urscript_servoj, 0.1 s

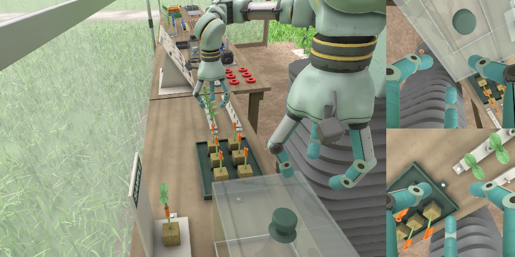R joints 88 44 -92 121 -126 107 21, 420 -184 143, 0 0 -100, -93 -38 0, 58, tips 0 -37 146, 32 18 147, -32 18 147. L joints 138 68 -121 128 -105 111 20, 346 334 289, 0 0 -100, 100 1 0, 54, tips 0 35 147, 30 -18 147, -31 -17 147. Torso joints 394. Base. Camera 520 596 539, -3 -84 -54, -99 8 -7
servoj([1.5439, 0.7703, -1.5980, 2.1084, -2.2041, 1.8616, 0.3596]) # right
rq_move(151) # right
set_thumb([0.000, -0.037, 0.146]) # right
set_index([0.032, 0.018, 0.147]) # right
set_middle([-0.032, 0.018, 0.147]) # right
servoj([2.4067, 1.1848, -2.1073, 2.2256, -1.8262, 1.9458, 0.3417]) # left
rq_move(158) # left
set_thumb([0.000, 0.035, 0.147]) # left
set_index([0.030, -0.018, 0.147]) # left
set_middle([-0.031, -0.017, 0.147]) # left
set_torso([0.394])
set_base([0.000, 0.000, 0.0000])

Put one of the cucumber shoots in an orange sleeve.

servoj([1.5138, 0.8227, -1.5767, 2.1212, -2.2284, 1.8753, 0.5050]) # right
set_index([0.032, 0.018, 0.146]) # right
set_middle([-0.032, 0.019, 0.147]) # right
rq_move(157) # left
set_base([0.000, 0.000, 0.0002])
